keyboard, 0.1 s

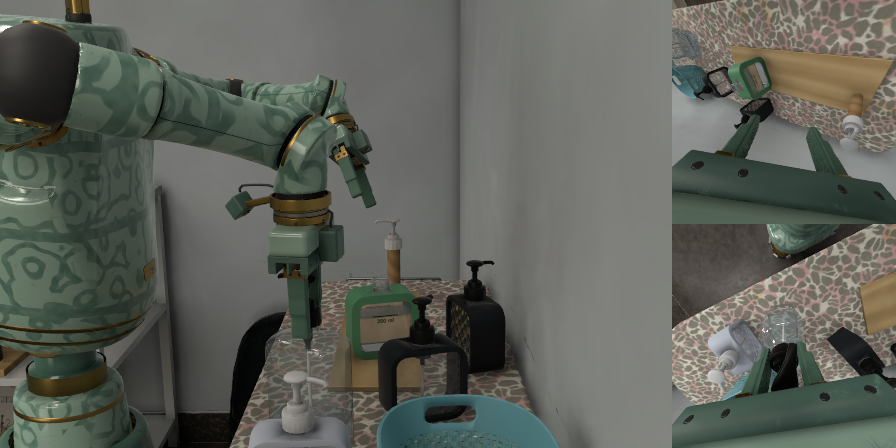R -44 323 920, 1 100 1, 27 -2 96, 34. L 39 282 1471, 29 80 -52, 33 42 84, 66. Base. Camera 1260, -1 22 98, 100 3 0

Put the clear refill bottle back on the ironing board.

R> d1 f7 z36 L> d5 f2 w6 i2 q3 j2
